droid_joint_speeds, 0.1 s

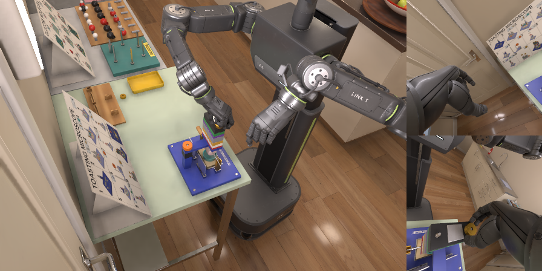R joints 98 16 -92 89 129 -70 -61, 420 72 248, 0 0 -100, -60 80 0, 30, tips 12 18 104, 20 60 105, 6 60 105, -9 34 55, -18 33 50. L joints 143 66 -110 112 95 -81 43, 471 280 420, 0 0 -100, -100 4 0, 33, tips 13 -8 105, 12 -70 105, 5 -37 62, -9 -34 56, -18 -33 50. Torso joints 739. Base. Camera 926 606 1046, -41 -50 -76, -81 58 6

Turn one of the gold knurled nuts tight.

[0.00, 0.00, 0.00, 0.00, 0.00, 0.00, 0.00, 0.72, 0.000, 0.030, 0.000, 0.000, -0.030, 0.000, 0.000, -0.030, 0.000, 0.000, 0.000, 0.000, 0.000, 0.000, 0.000, 0.00, 0.00, 0.00, 0.00, 0.00, 0.00, 0.00, 0.59, 0.000, 0.000, 0.000, 0.000, 0.000, 0.000, 0.000, 0.000, 0.000, 0.000, 0.000, 0.000, 0.000, 0.000, 0.000, 0.000, 0.000, 0.000, 0.00]
